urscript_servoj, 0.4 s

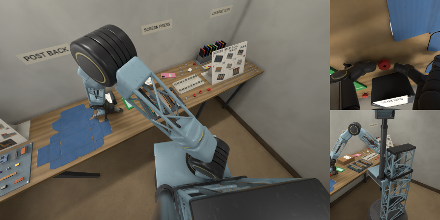R joints -52 45 2 103 -38 19 -1, 539 576 10, 32 13 -94, -1 99 13, 43, tips 0 -34 158, 30 125 157, 0 32 160, -30 125 157. Torso joints 489. Base. Camera 9 194 805, 52 -7 -85, -14 -99 0
servoj([-0.9150, 0.7776, 0.0383, 1.7925, -0.6637, 0.3385, -0.0197])
rq_move(183)
set_thumb([0.000, -0.034, 0.158])
set_index([0.030, 0.125, 0.157])
set_middle([0.000, 0.032, 0.160])
set_ring([-0.030, 0.125, 0.157])
set_torso([0.489])
set_base([0.000, 0.000, 0.0000])

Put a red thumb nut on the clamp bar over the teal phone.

servoj([-0.9187, 0.7824, 0.0335, 1.7920, -0.6660, 0.3325, -0.0160])
rq_move(205)
set_thumb([0.000, -0.026, 0.158])
set_index([0.030, 0.126, 0.156])
set_middle([0.000, 0.025, 0.160])
set_base([0.000, 0.000, -0.0002])
